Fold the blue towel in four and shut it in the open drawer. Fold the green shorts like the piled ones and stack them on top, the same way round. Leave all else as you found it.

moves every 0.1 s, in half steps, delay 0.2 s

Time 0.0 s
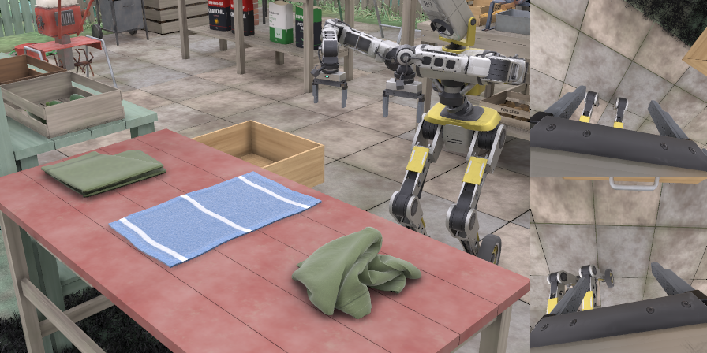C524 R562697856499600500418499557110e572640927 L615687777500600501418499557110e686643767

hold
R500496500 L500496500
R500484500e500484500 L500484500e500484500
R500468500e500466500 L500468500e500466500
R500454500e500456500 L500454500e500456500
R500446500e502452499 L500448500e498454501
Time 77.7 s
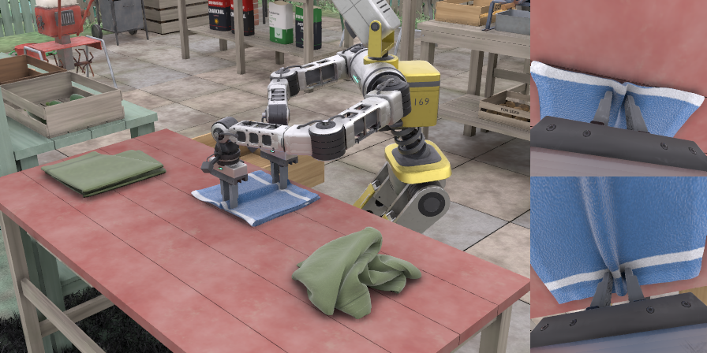C524 R507703683499600500436500577023e515646755 L473703655500600500436500577024e536644620

hold
R499500498500500500500 L499502498500500500500
hold
R500504500
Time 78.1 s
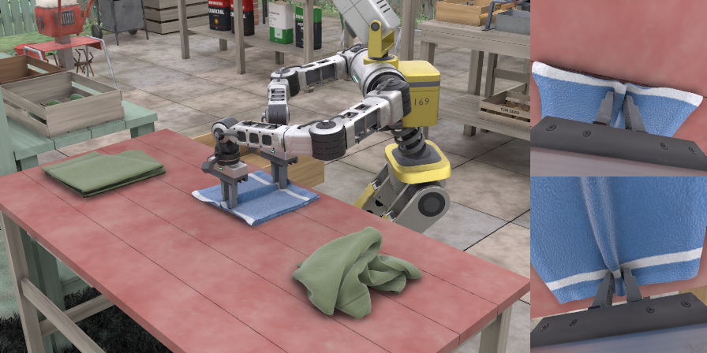C524 R507703683499600500436500577019e515646755 L473703655500600500436500577019e536644620

hold
hold
R500504500500500500493 L500504500500500500493
hold
hold
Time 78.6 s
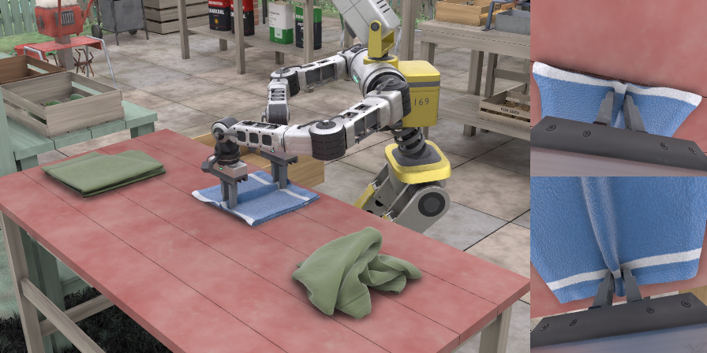C524 R507703683499600500436500577014e515646755 L473703655499600500436499577014e536644620

L500506500
R500504503502500499495 L500506500500500500495
hold
R501506502500500500494 L500506497499500498494
hold
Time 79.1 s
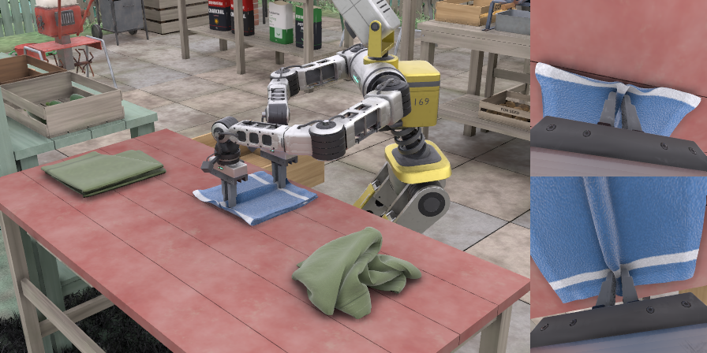C524 R507702683499600500436500577011e515646755 L473703655499600500436499577012e536644620

R501506502502500499495 L500508497500500500495
R503506500502500499495 L500508497500500500495
R503506500502498499495 L500508497499500498495
hold
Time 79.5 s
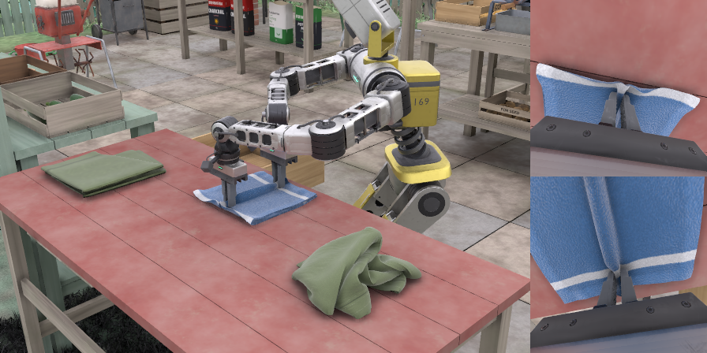C524 R507702683499600500437499577009e515646755 L473703655499600501436499577009e536644620

hold
R503504500 L500508497500500500500
hold
hold
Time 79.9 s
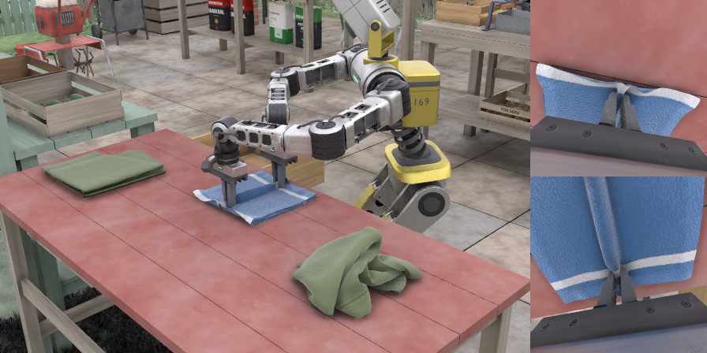C524 R507702683499600500436499577009e515646755 L473703655500600501436499577009e536644620

R501494502500500497500 L500496497
R501480502 L500484497
R501472502 L502476499
R500466500 L502470499
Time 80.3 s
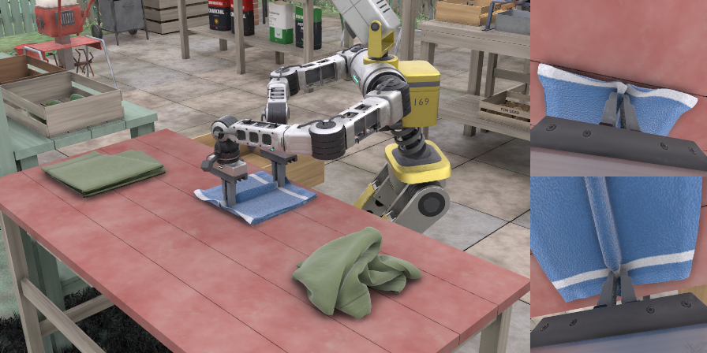C524 R507700683500600500436500577009e515645755 L473701655500600501436499577008e536644620

R500464500 L500466497
R500464500502500499500 L500464500
R500462500 L500464500
R500460500 L500462500497500500500
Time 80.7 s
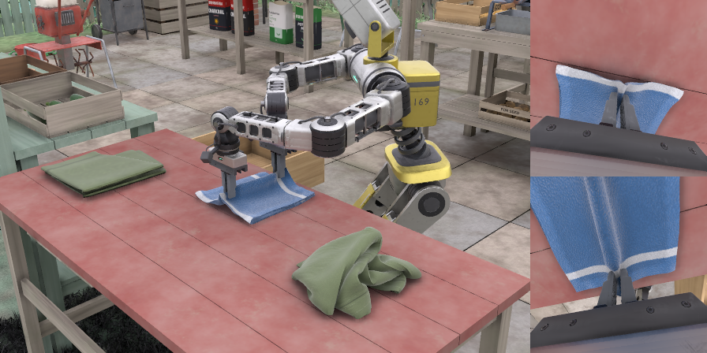C524 R507692683500600500436500577009e515641755 L473694655500600500436499577008e536641620

R500460500499498498500 L500462500
R500458500 L500460500
R500452500502500499500 L500458500
R500448500e505464496 L500454500
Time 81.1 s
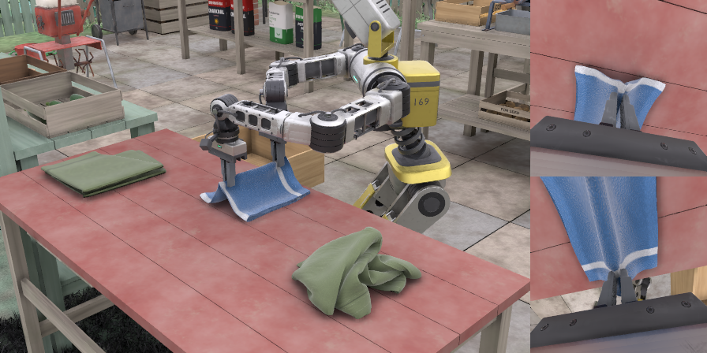C524 R507683683501600500436501577009e515637755 L473685655500600499436500576008e535638620

R500448500e504454499 L500452500e497474505
R500450500e506456501 L498450501
R500456500e506466498 L500452500
R498464501500498500500e504476499 L500458500
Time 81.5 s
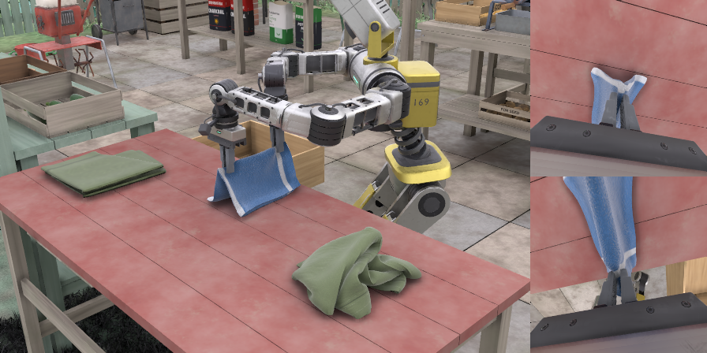C524 R507672683501600500436500577009e516628754 L473674655500600499436500576008e535633621

R496474508500494500500e501480507 L500466500500498500500
R491480518500488500500e497478518 L498474504500494500500
R483486529500484500500e491480530 L497480513500488500500
R474488541500482500500e486488540 L495484519500484500500
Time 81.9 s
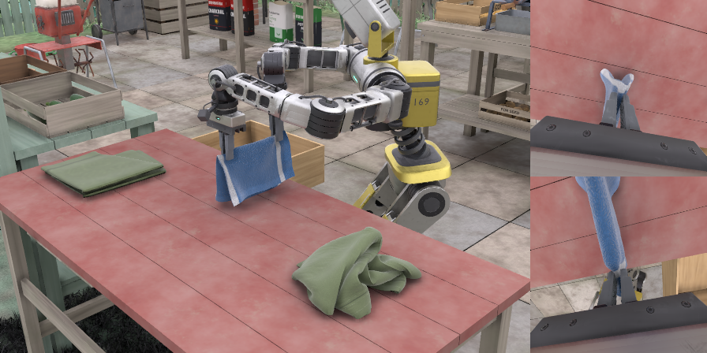C524 R506665685501600500433500574009e516623755 L473667655500600500434500575008e534630622

R471490549500482500500 L493488526500482500500
R469492551500482500500 L493490529500480500500
R469494548500482500500 L494492531500480500500
R471496544502480499500 L494494528500480500500
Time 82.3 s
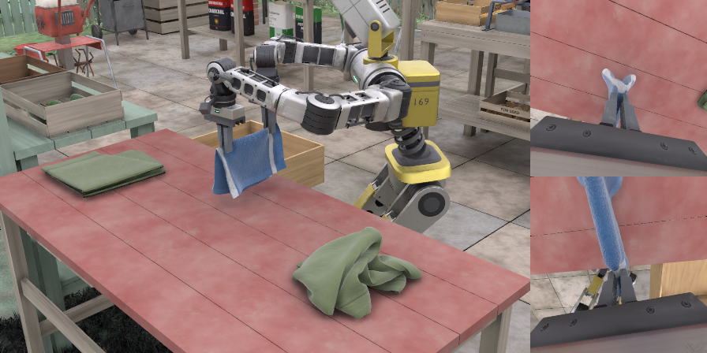C524 R500663695501600500423500564008e512622765 L472664661500600500425500566008e531629625

R474496541502480499500 L496494527500480500500e487490516
R474496541500482500500 L497496525500480500500e494478512
R473498540498482501500 L496496527500480500500
R472498538500482500500 L496496527500480500500
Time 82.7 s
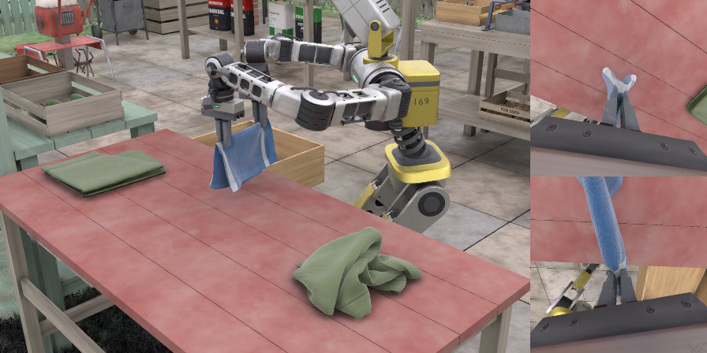C524 R494662705501600501415501553008e510622773 L471662667500600500416500554008e529626628

R473496537500480500500 L497498525500480500500
R473496537500480500500 L497498525500480500500
R473496537500482500500e498496530 L499496527500482500500
R472496535500484500500e500492528 L499496527500482500500
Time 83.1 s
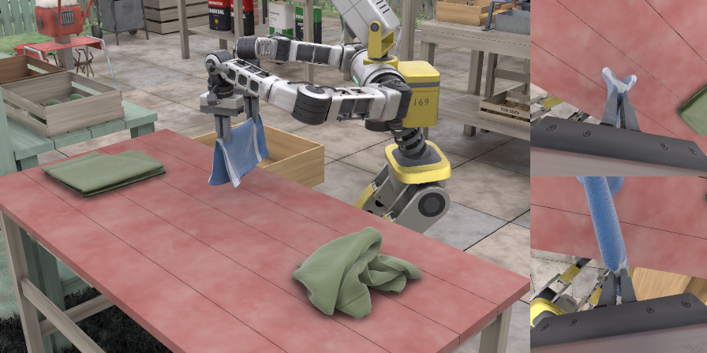C524 R488661713501600500408501540008e509623780 L470662673500600500409500541008e526625632

R474496534500484500500 L499496527500482500500
R475498533500482500500 L499496527500482500500
R475498533500482500500 L497496525500484500500
R475496530500484500500 L497496525500484500500
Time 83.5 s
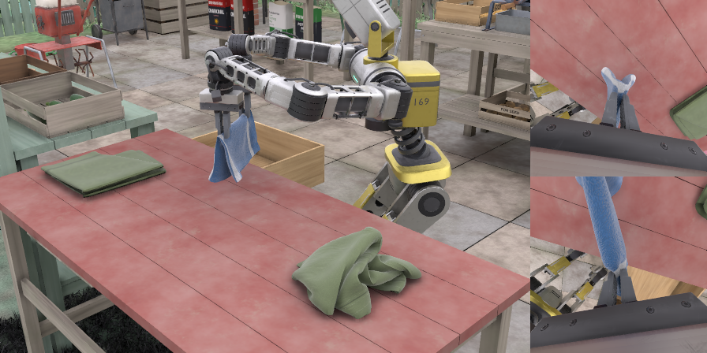C524 R482661721501600501404501528008e509622785 L470661679500600500404501528008e524624635

R477496529500484500500 L499496524500484500500
R477496529498484501500 L499498524500484500500
R477498526498486501500 L498498522500486500500
R479498525500486500500 L499496521498486501500
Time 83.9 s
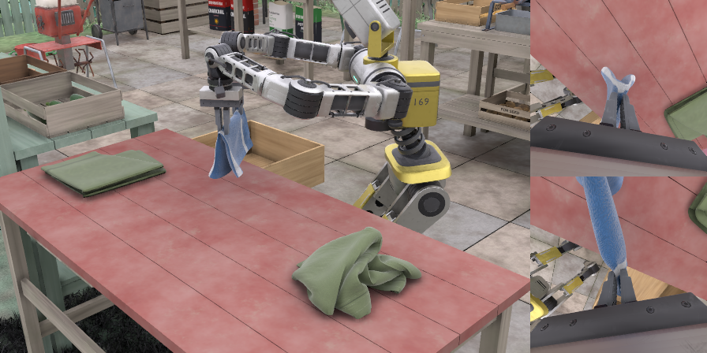C524 R477660728501600500401501517008e509623789 L469660684501600500401501517008e522623639

R480498524500486500500 L499496521500488503500
R481496521500488500500 L499498518501488502500
R487498513 L500500513
R495500504501496502500
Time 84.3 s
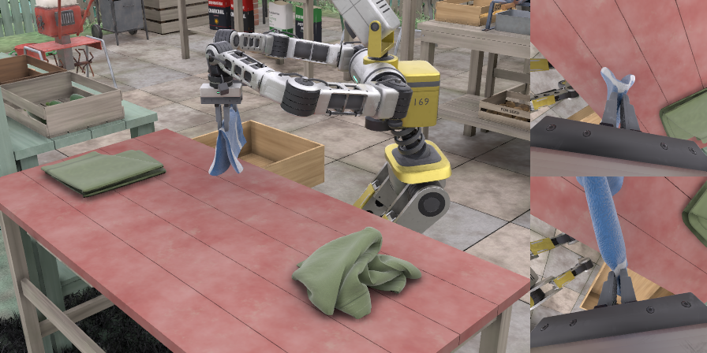C524 R472659733501600500400501508008e509623792 L469660689500600499400500508008e521623642

hold
hold
hold
hold
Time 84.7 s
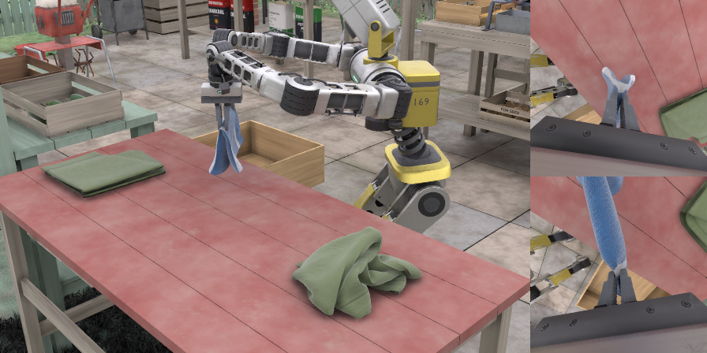C524 R472660733501600501400501506008e509623792 L469660689500600500400500507008e520623642

R503498500
hold
hold
hold
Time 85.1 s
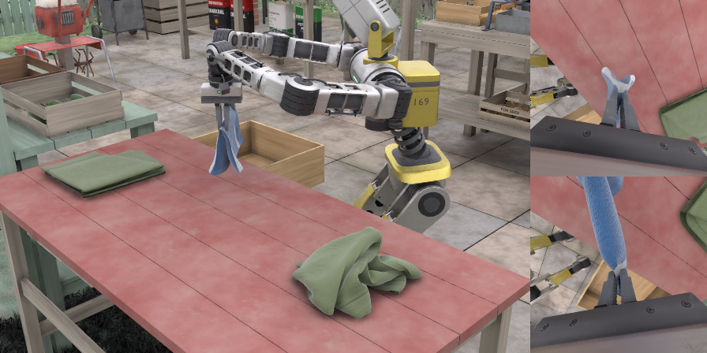C524 R472659733501600501400501507008e509623792 L469660689500600500400500507008e520623642

hold
hold
hold
hold
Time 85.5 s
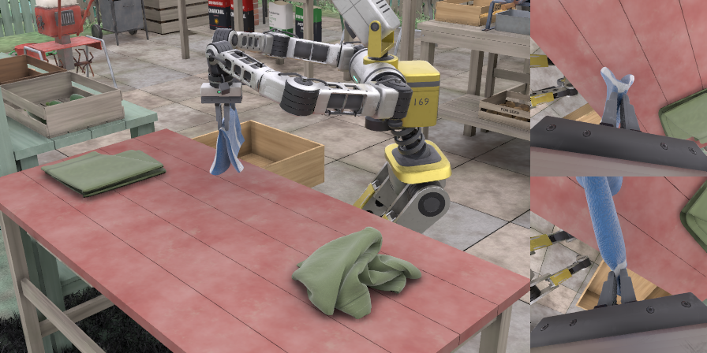C524 R472659733501600501400501507008e509623792 L469660689500600500400500507008e520623642

hold
hold
hold
hold
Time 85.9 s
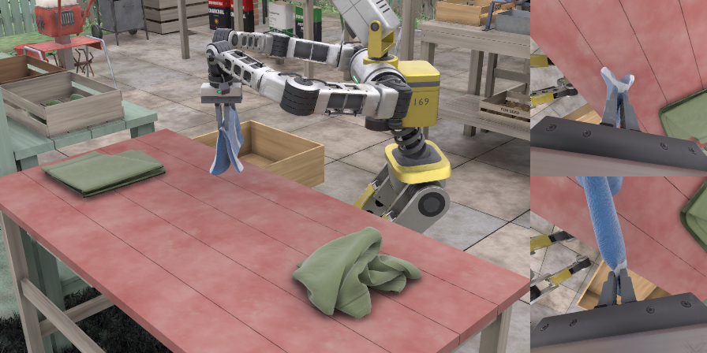C524 R472659733501600501400501507008e509623792 L469660689500600500400500507008e520623642

hold
hold
hold
hold
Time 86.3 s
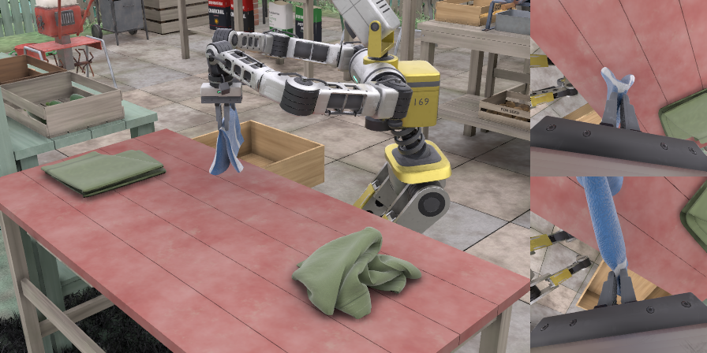C524 R472659733501600501400501507008e509623792 L469660689500600500400500507008e520623642

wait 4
B500500498
B502500492
B505500481
L498500501 B507500469
R500502503499500498500 B509500458
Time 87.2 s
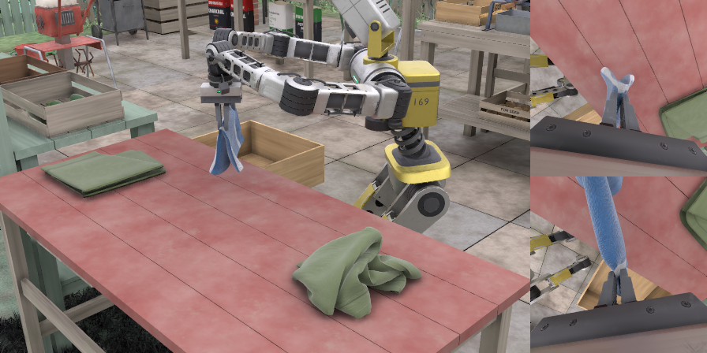C524 R472659735501600501400501508008e510623794 L468660691500600500400500509008e517623644

L500498503 B511499449
B513499441
R500500503 B515499434
R500500503500502500500 L500500500500502500500 B516499429
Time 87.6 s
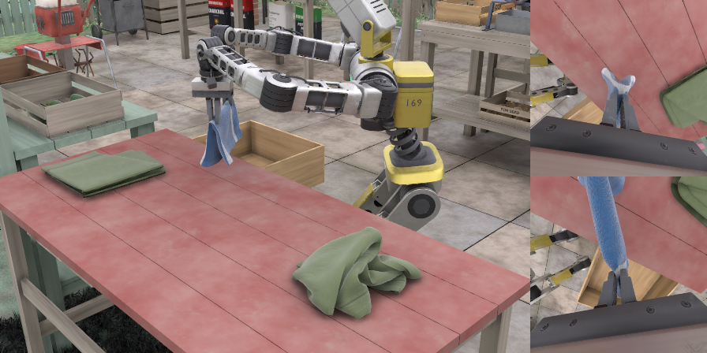C524 R469659753501600500402501522008e516623807 L459660710500600500402500522007e500623658

B517499425
L501500502 B517499423
L501500502500502500500 B517499423
B517499425
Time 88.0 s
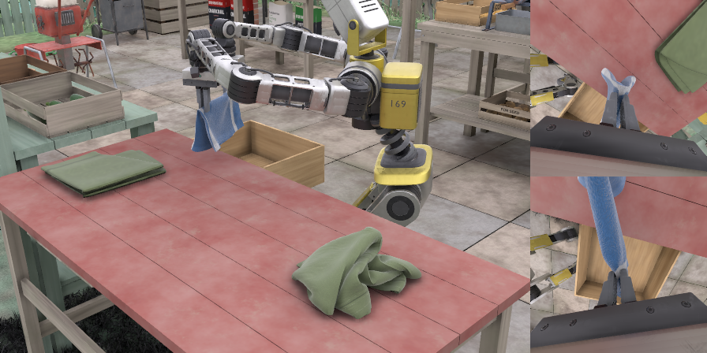C524 R470660782501600499410501543008e528623824 L451660742500600500410500543007e478623682

R500498500502502499500 B516499429
B515499434
B513499440
R502500499 B511499448
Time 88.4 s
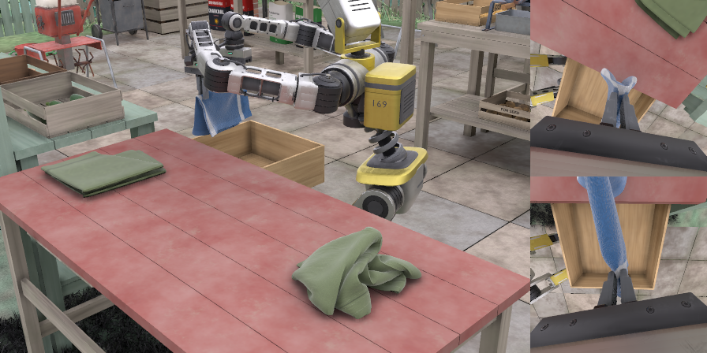C524 R477659809501600500422501562008e543623837 L450660775500600499422500563007e464623710

L499498498 B509499457
R499500498 B507500467
L499500498 B505500478
B503500490
